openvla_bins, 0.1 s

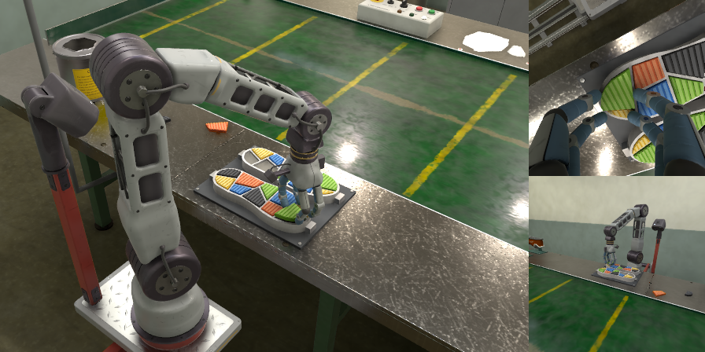R 80 75 1233, -2 78 62, -48 -56 68, 43, tips 18 -29 147, 18 31 147, -18 23 146, -18 -23 145. Camera 879, 2 -78 -62

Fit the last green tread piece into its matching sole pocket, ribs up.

128 128 128 128 128 128 90 128 128 128 128 128 128 128 128 128 128 128 128
